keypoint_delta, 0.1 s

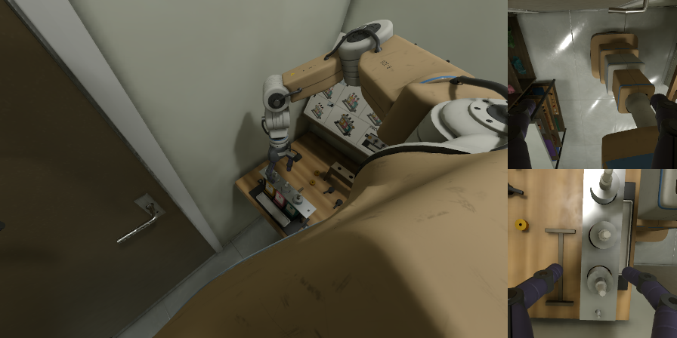R 102 574 376, 15 97 -18, -77 0 -64, 67, tips 0 -42 146, 0 42 147. L -380 221 22, 12 98 -14, 77 0 64, 126, tips 0 75 146, 0 -74 147. Base. Head -40 55. Camera 1585, 0 82 57, 100 0 0

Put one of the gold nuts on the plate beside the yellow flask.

R502475502511496497492503507t500500500i500500500 L500500500500500499500500500 B500500500
